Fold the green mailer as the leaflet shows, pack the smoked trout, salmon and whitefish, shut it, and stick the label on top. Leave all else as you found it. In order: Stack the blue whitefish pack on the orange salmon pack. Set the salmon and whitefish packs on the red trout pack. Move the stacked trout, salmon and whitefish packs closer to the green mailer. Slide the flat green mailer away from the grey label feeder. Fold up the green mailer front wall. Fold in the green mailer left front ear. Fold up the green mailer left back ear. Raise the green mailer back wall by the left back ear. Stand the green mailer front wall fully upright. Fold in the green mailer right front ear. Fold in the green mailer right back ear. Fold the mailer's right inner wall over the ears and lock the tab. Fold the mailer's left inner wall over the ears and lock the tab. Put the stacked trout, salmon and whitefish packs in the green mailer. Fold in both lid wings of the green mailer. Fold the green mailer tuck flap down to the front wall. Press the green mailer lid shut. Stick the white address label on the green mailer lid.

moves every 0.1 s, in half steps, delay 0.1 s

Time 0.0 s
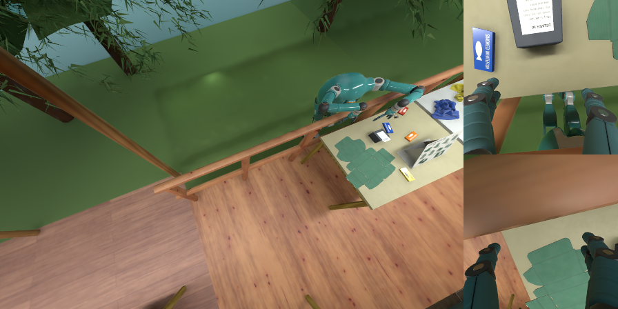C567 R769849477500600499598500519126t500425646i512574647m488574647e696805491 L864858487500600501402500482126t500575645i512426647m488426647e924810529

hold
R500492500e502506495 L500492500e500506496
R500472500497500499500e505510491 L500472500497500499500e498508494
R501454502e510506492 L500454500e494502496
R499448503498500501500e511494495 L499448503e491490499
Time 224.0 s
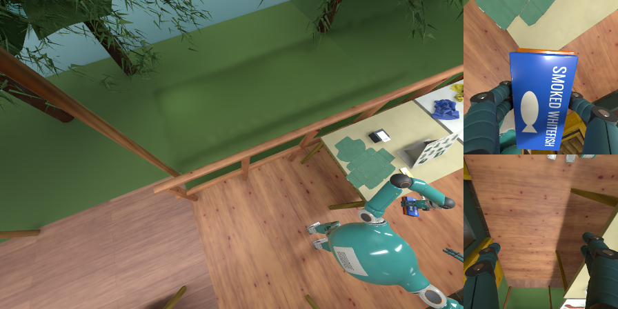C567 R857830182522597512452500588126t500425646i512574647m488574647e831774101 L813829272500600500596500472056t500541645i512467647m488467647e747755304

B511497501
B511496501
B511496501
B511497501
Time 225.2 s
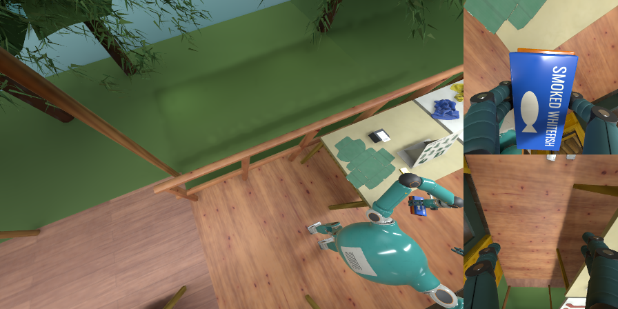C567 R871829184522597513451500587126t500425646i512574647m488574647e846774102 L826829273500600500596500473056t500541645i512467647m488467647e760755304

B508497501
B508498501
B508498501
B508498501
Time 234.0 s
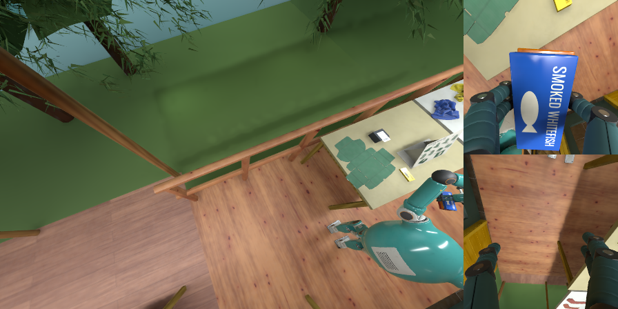C567 R930830196521597514445500584126t500425646i512574647m488574647e910774112 L880829281500600500598500480056t500541645i512467647m488467647e811755308

B505499501
B504499501
hold
B501499500
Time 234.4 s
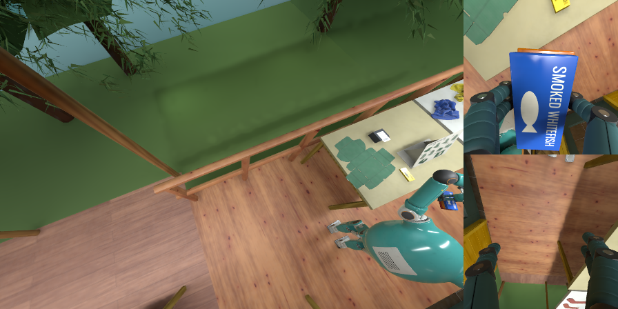C567 R932830196521597514445500584126t500425646i512574647m488574647e912774113 L881829282500600500598500480056t500541645i512467647m488467647e813755309

hold
B502499501
B504499501
B505499501
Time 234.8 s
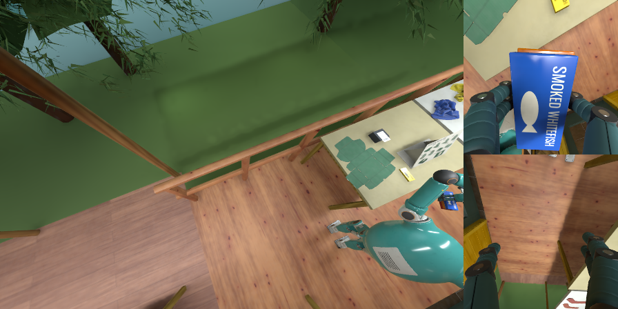C567 R932829196521597514445500584126t500425646i512574647m488574647e913774113 L881829282500600500598500480056t500541645i512467647m488467647e813755308

B506499501
B507498501
B508497501
B509497502
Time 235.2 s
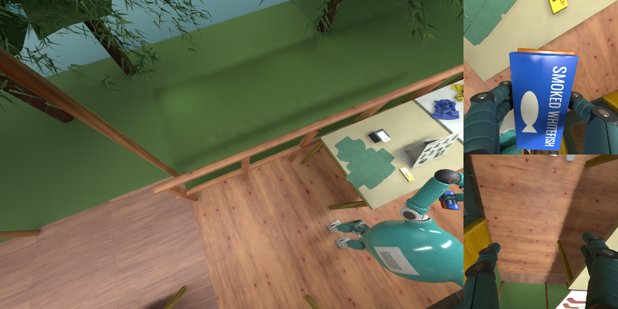C567 R936829197521597514445500583126t500425646i512574647m488574647e917774114 L884829283500600500598500480056t500541645i512467647m488467647e816755309

B510497502
B510497502
B510497502
B510497502
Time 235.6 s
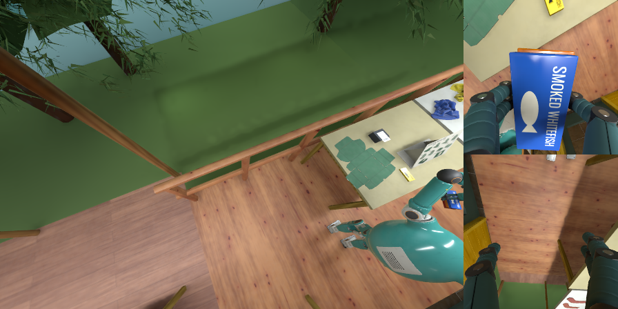C567 R940830198521597514444500583126t500425646i512574647m488574647e922774115 L888829284500600500598500481056t500541645i512467647m488467647e820755309

B509497502
B509497502
B509498502
B508498501
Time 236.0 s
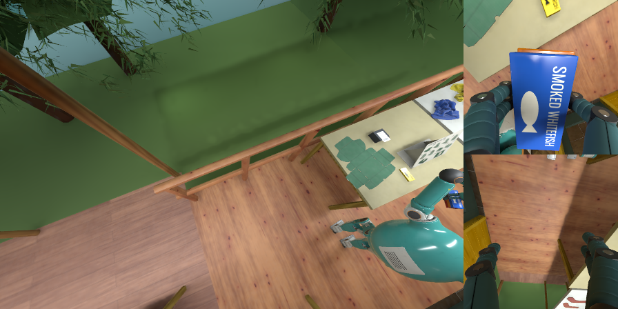C567 R945830200521597515444500583126t500425646i512574647m488574647e926774116 L892829284500600500598500481056t500541645i512467647m488467647e823755310

B506498501
B505498501
B504499501
hold
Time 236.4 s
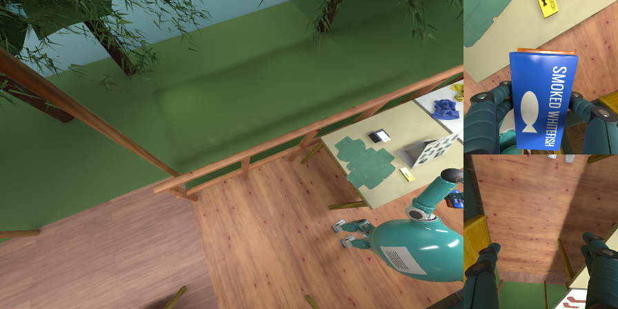C567 R947830200521597515444500583126t500425646i512574647m488574647e929774117 L894829285500600500598500482056t500541645i512467647m488467647e825755310

hold
B501499500
B502499501
B504499501
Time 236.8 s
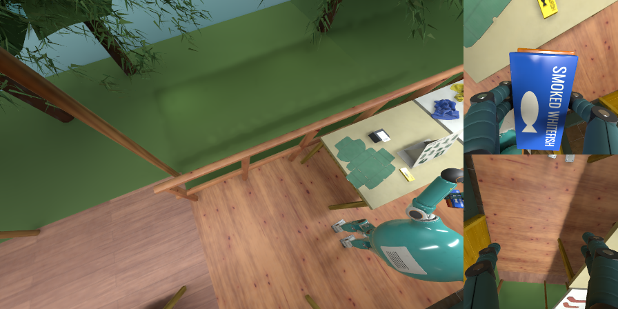C567 R947829200521597515444500583126t500425646i512574647m488574647e930774117 L894829285500600500598500482056t500541645i512467647m488467647e826755310

B505499501
B506498501
B507498501
B508498501
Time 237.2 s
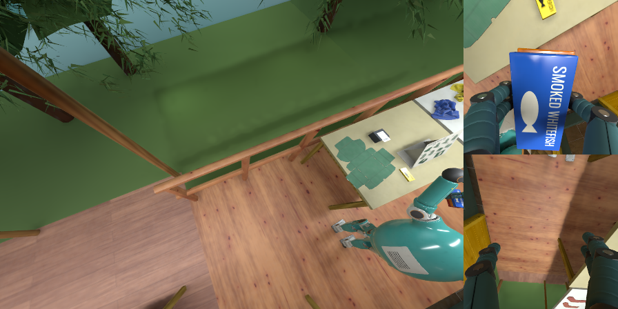C567 R950830201521597515443500582126t500425646i512574647m488574647e932774117 L897829286500600500598500482056t500541645i512467647m488467647e828755311

B509497502
B509497502
B510497502
B510497502
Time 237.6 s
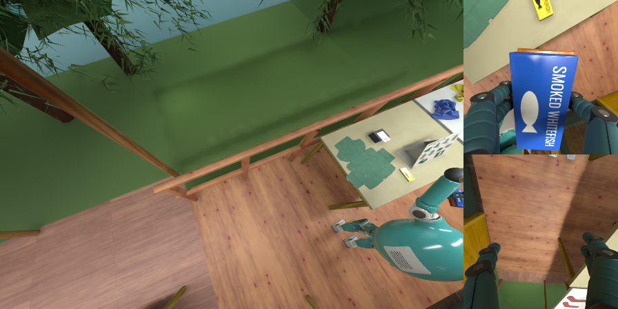C567 R954830202521597515443500582126t500425646i512574647m488574647e937774118 L901829287500600500598500483056t500541645i512467647m488467647e832755311

B510497502
B510497502
B509497502
B508497502
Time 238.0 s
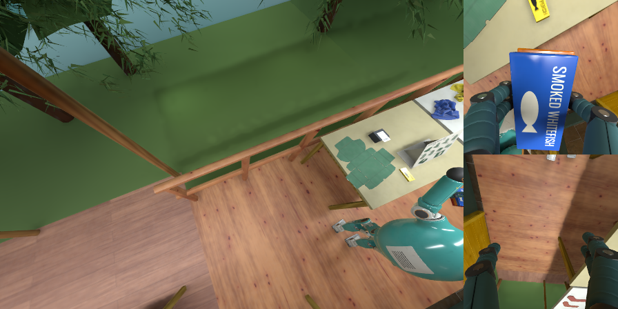C567 R958830204521597515442500582126t500425646i512574647m488574647e942774120 L905829287500600500599500483056t500541645i512467647m488467647e835755312

B508498501
B507498501
B506498501
B504499501
